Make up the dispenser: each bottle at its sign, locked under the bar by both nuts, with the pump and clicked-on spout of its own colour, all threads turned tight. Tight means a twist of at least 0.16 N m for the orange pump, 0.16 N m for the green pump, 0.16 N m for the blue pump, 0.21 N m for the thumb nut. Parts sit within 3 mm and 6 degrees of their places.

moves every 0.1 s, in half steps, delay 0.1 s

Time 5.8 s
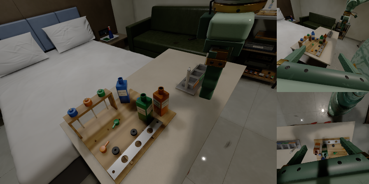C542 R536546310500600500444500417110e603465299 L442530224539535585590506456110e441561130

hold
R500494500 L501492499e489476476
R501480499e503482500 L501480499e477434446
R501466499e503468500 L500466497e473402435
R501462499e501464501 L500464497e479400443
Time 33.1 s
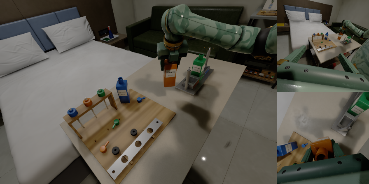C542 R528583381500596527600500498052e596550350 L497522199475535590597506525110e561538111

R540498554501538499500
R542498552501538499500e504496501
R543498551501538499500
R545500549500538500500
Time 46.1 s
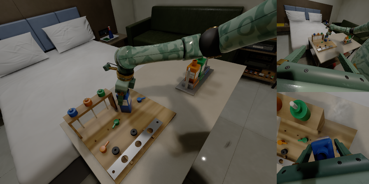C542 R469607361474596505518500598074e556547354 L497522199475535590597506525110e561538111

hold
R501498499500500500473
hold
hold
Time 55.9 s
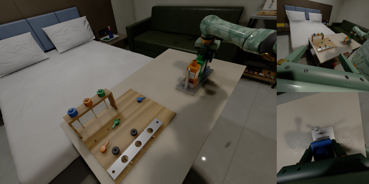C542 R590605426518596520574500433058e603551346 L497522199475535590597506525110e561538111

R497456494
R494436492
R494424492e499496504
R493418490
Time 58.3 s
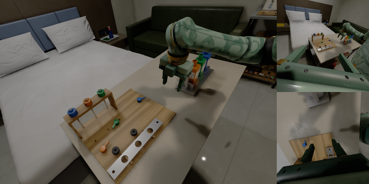C542 R522592352496600508574509433058e593556345 L497522199475535590597506525110e561538111

R427530417490500499500e422518502
R427530417491500498500e416520494
R427530417493500496500e414522484
R429530418494500497500e414524470
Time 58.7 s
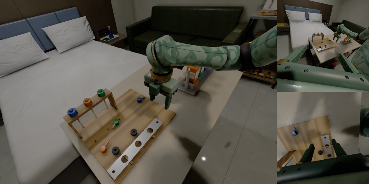C542 R507598335498600502574503433058e576560344 L497522199475535590597506525110e561538111

R429530418497500497500e416528458
R433528419497502497500e421528449
R437526426e431524445
R448522441
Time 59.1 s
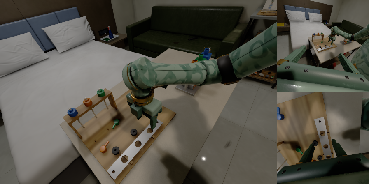C542 R495604320501600501573500432058e563564338 L497522199475535590597506525110e561538111

R461516456
R479508475
hold
hold
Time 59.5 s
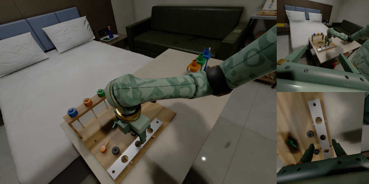C542 R486607311501600500573500432058e554566330 L497522199475535590597506525110e561538111

hold
hold
R501524501
R502546504
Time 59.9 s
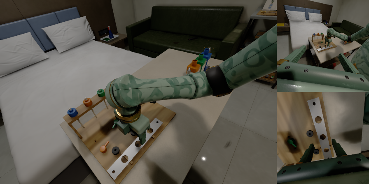C542 R486607311500600500573500432058e555566330 L497522199475535590597506525110e561538111

R503558503
R501558501500498500500
R500550500
R500538500
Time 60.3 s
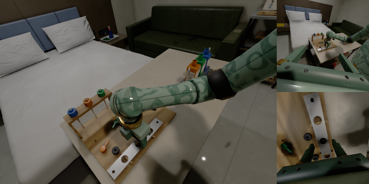C542 R487620311501600500574499433058e557568327 L497522199475535590597506525110e561538111

R501520501
hold
R500500500
R500500500500500500460
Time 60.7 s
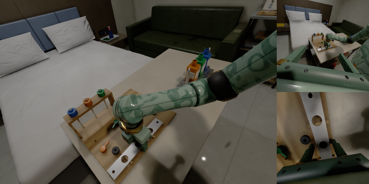C542 R487624311501600500574500433058e557569327 L497522199475535590597506525110e561538111

R501500499500500500460
R500498500500500500460
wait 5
R501496499
hold
hold
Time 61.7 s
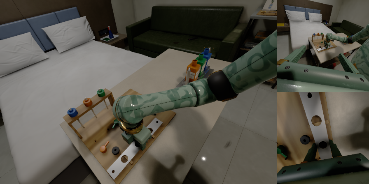C542 R487624311501600500574500433042e557569327 L497522199475535590597506525110e561538111

hold
R500476500e500502497
R501452501
R504428504
R512412508
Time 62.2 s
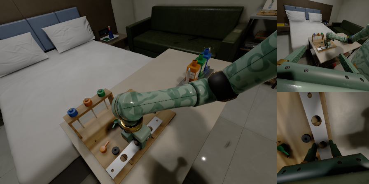C542 R487619311501600500574500433042e557569327 L497522199475535590597506525110e561538111

R523402519
R538406530e508450583
R556424543501500499500e529440595
R569442552
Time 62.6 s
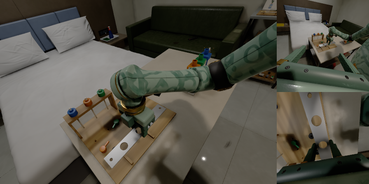C542 R491601315500600500574500433042e558563337 L497522199475535590597506525110e561538111

R579460559
R583474563e591468543
R586480566e600480521
R586482566
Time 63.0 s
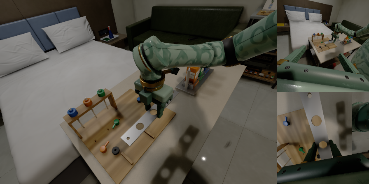C542 R506592326500600500574500432042e573554351 L497522199475535590597506525110e561538111

R586482566
R585484564e597488486
R585484567e592496471
R585484567e586496465
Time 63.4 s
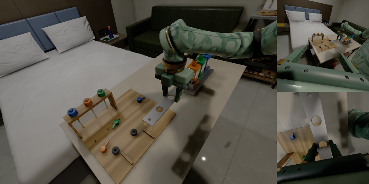C542 R524589340500600500574500433042e594551350 L497522199475535590597506525110e561538111

R586484566e581492463
R586486566e573492462
R586486566
R586484569
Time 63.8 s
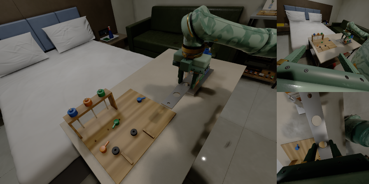C542 R541586353500600500574500433042e610551341 L497522199475535590597506525110e561538111

R586484569
R586486566e546484471
R586486566e539484476
R586486566
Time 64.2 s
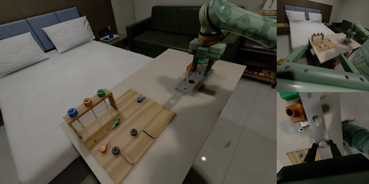C542 R561583368500600500574500433042e622547333 L497522199475535590597506525110e561538111

R583486563
R576488559
R560490547
R545492533e500504494
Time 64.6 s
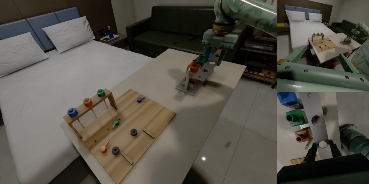C542 R576581380500600500574500433042e625546331 L497522199475535590597506525110e561538111

R526492519e498506496
Re499502499
R501498501500500500500
R500498500
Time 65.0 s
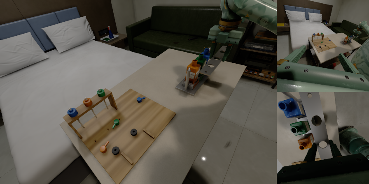C542 R582580384500600500574500432042e625547330 L497522199475535590597506525110e561538111

R500498503
R495500523
R488502549
R482506570e467490551
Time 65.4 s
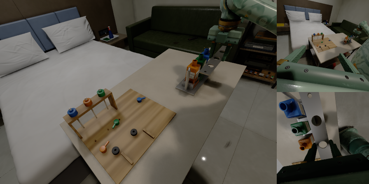C542 R581580387500600500574500432042e622547334 L497522199475535590597506525110e561538111

R481508580e460490555
R483506577
R484504567
R487504553
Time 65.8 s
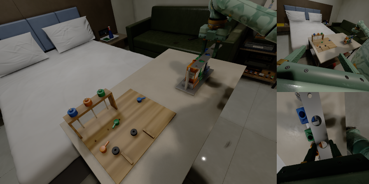C542 R578583403500600499574499432042e613546344 L497522199475535590597506525110e561538111

R490504540
R494506527
R498508517
R499506507
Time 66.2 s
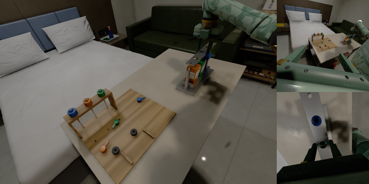C542 R576584410500600499574499432042e608546348 L497522199475535590597506525110e561538111

hold
hold
hold
R501498499
R500500497
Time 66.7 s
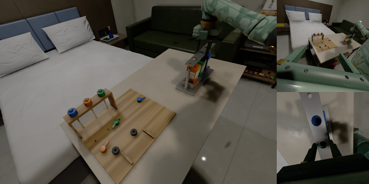C542 R576585411500600500574500432042e607546348 L497522199475535590597506525110e561538111

R500500497500502500500
R500500497
R501502499
R500502500
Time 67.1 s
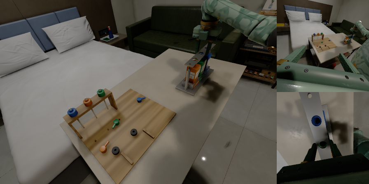C542 R576586411500600500573500432042e607547347 L497522199475535590597506525110e561538111

R500502500
R500502500
R501502499e493508496
R500502500e493508496
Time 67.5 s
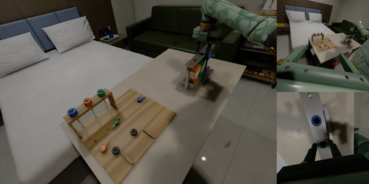C542 R576587411500600500573500432042e607547347 L497522199475535590597506525110e561538111

R499502499
R499502499
R501502499
R501502499
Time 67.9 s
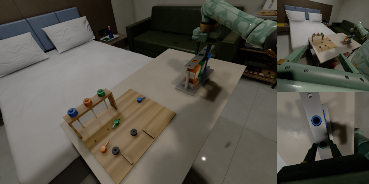C542 R576588411500600500573500432042e605549347 L497522199475535590597506525110e561538111

R500504500
R500504500
R500502500
R501502499
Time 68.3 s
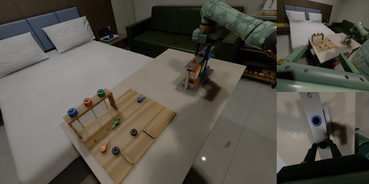C542 R576590411500600500573500432042e605549346 L497522199475535590597506525110e561538111

R501504499
R500506500
R500506500
R500506500
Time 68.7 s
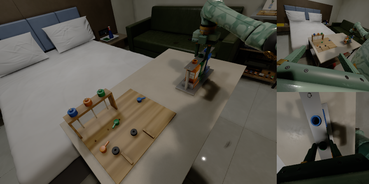C542 R576591411500600500573499432042e604550346 L497522199475535590597506525110e561538111

R501506499
R501506499
R500504500
hold
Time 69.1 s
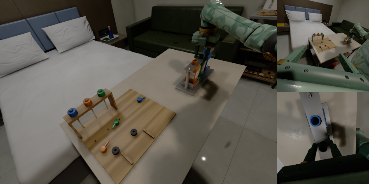C542 R576593411500600500573500432042e604551345 L497522199475535590597506525110e561538111

hold
hold
R501500499500500500510
hold
hold
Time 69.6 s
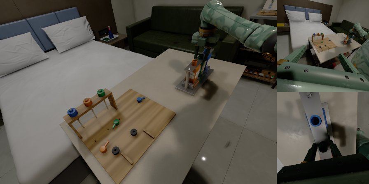C542 R576594411500600499573500432052e604551345 L497522199475535590597506525110e561538111

hold
R500488500
R500466500
R493444496501496499500
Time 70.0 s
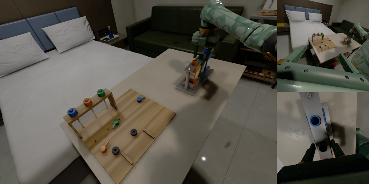C542 R576591411500600500573500432052e605549346 L497522199475535590597506525110e561538111

R480426490503492500500
R458428478503486500496e516466518
R436446466504476501500
R425468461506468500500
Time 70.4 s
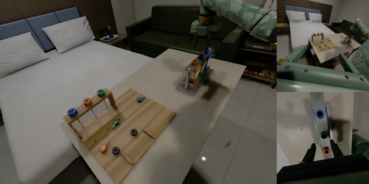C542 R570578408501600502578501438048e608544349 L497522199475535590597506525110e561538111

R425482461507464501500
R429492462507462501500e493496507
R433498463509462502500e492500506
R436500463511464502500e486510501
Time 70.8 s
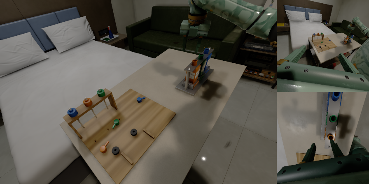C542 R554575400499600508592504460048e607542350 L497522199475535590597506525110e561538111

R435502462511464502500e480520495
R436504460511464502500e477524492
R439506457513464504500e477528490
R440508456513464504500e477530487
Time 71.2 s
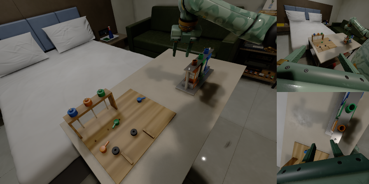C542 R539576391494598517599508489048e603547349 L497522199475535590597506525110e561538111

R441512454513464504500e477530484
R443514453512464505500e477532481
R444516451512466505500e476532478
R447518451512466505500e478530477
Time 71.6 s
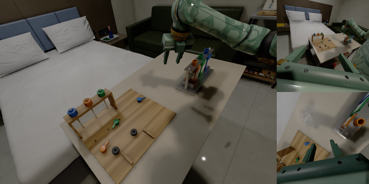C542 R528578382487597523599510513048e599552347 L497523199475535590597506525110e561538111

R450520448513464504500e482530472
R451522447513464504500e485530472
R451522447512464505500e488526472
R452524445512464505500e492524473
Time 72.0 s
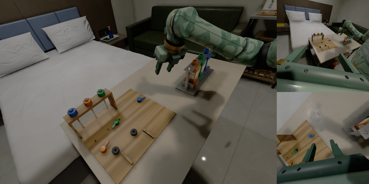C542 R516583370477593527590510542048e594559340 L497522199475535590597506525110e561538111

R455526445513466507500
R457528444513466507500
R459530444513464507500
R461530442512464508500
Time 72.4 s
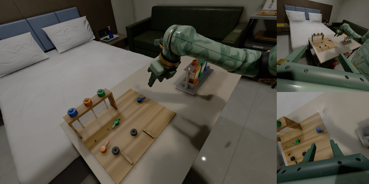C542 R508588360468590529579508561048e594562337 L497522199475535590597506525110e561538111

R462532441512466508500
R463534439510466507500e504508487
R463536439510464507500e501506490
R463536436510464507500
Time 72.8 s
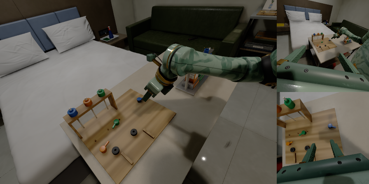C542 R500596347456586527560505580048e594564334 L497522199475535590597506525110e561538111

R463538434512464505500
R463542431510468504500
R460544428507474504500e477516484
R463540434504482504500e474520476
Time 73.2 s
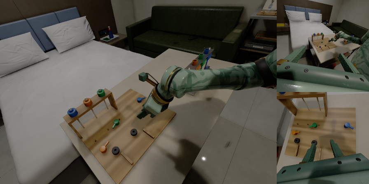C542 R491604333448582522539500592048e592565333 L497522199475535590597506525110e561538111

R472532447501490501500e476518476
R484520467e484512482
R494510486499498501500e494506492
hold
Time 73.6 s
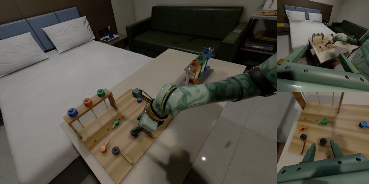C542 R486610323445581519532499595048e587569328 L497522199475535590597506525110e561538111

hold
hold
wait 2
R501500501
hold
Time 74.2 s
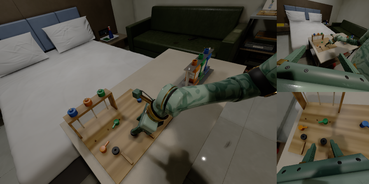C542 R486610324445581519532499595048e587569328 L497522199475535590597506525110e561538111

hold
hold
R492520503
R480540506
R476550508
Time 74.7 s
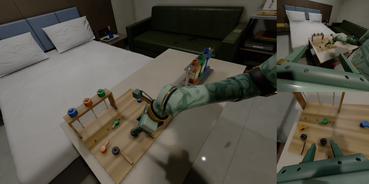C542 R485613324445581519532499595048e586569329 L497522199475535590597506525110e561538111

R476550508
R480542506499500501500
R485532505
R492518503
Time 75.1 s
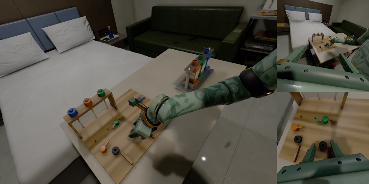C542 R480623326444581519532500595048e581570329 L497522199475535590597506525110e561538111

hold
hold
R501498499500500500460
R501500499500500500460
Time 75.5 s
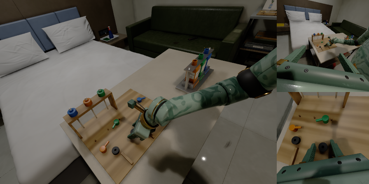C542 R479624326444581519532500595048e581570329 L497522199475535590597506525110e561538111

R500500500500500500464
hold
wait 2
R501478501e503500497
R503454503e506498503
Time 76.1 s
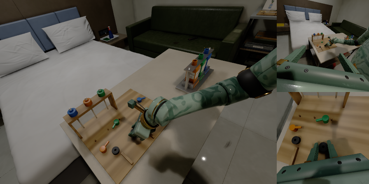C542 R480624326444581519532500595029e581570329 L497522199475535590597506525110e561538111

R508430512500502500500e509494511
R517418523500506500500e512488519
R529416546500510500500e522484523
R538422562500514500500
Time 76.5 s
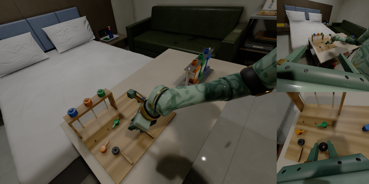C542 R481611328445581520534500594029e583568331 L497522199475535590597506525110e561538111

R547436576500518500500
R553448584501522499500
R556458590501524499500e545476517
R558462591501524499500e544478511
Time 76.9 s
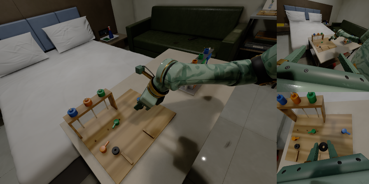C542 R491598343447581526545501589029e591563336 L497522199475535590597506525110e561538111

R559464592500524500500e543476512
R560464591500524500500e540476512
R562464589501524499500e539476508
R563466588501524499500e537476507
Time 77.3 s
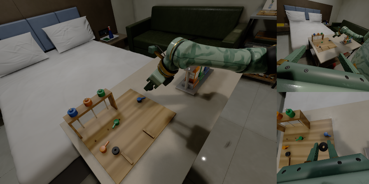C542 R504589364453581535561501579029e602557339 L497522199475535590597506525110e561538111

R567470586501524499500e538476503
R570472583500522500500e538478500
R574472579501522501500e539480496
R578474577503524500500e537482493
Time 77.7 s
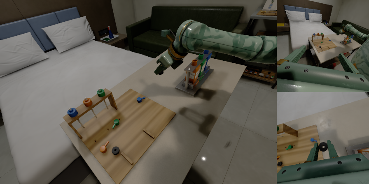C542 R517583380459581541572501570029e608553340 L497522199475535590597506525110e561538111

R581478574501524499500e535482491
R584482572501524499500e535482489
R588484567500522500500e535484486
R593486564500522500500e535484483
